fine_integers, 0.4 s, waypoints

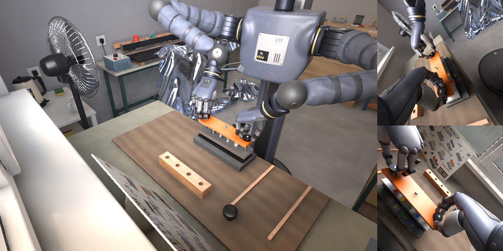R 441 -100 135, 0 0 -100, 100 8 0, 21, tips 14 29 124, 24 65 125, 5 65 125, -10 40 62, -21 40 56. L 478 85 134, -1 0 -100, 12 99 0, 21, tips 16 -29 124, 24 -64 126, 6 -66 125, -10 -40 62, -21 -39 56. Base. Camera 1083 280 596, -67 -48 -57, -58 81 -1
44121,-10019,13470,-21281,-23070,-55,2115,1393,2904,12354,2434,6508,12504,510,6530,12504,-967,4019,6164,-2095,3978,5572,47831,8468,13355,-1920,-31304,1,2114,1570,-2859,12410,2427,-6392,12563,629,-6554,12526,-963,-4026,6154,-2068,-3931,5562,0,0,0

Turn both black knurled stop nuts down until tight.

44087,-10077,13394,-24625,-19535,-3,666,1861,5717,11257,2202,5126,12012,507,5015,11808,-961,4068,5752,-2081,4016,5273,47936,8466,13303,-6768,-30629,6,628,1783,-5546,11405,2202,-5024,12122,544,-5130,11951,-962,-4072,5831,-2101,-4027,5243,-42,0,9
